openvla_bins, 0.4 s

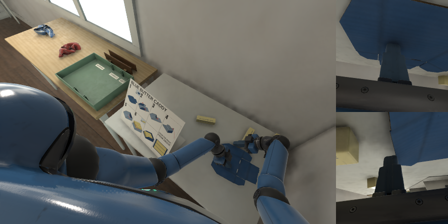R 400 187 878, -52 19 83, -51 71 -48, 0. L 331 292 822, 54 70 46, 50 -71 49, 0. Base. Camera 861, 0 -57 -82

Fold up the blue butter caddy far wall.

121 129 109 128 128 128 1 128 128 128 128 128 128 1 128 128 128
